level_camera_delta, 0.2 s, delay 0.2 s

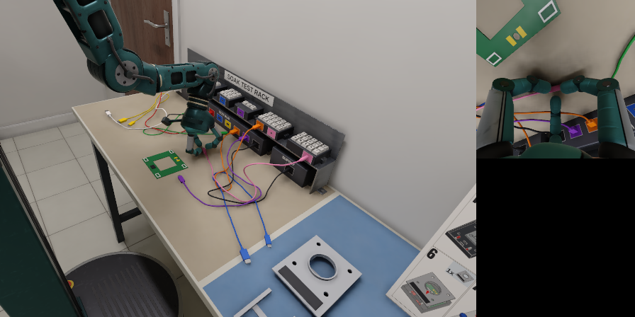R -64 543 755, 14 98 11, 43 -16 89, 19, tips 0 -17 135, 15 9 135, -16 9 134. Base. Camera 554, 6 60 80, 100 -9 0

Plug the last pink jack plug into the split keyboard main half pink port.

R510490478535526523503t500498502i502501502m500500502 B500500500
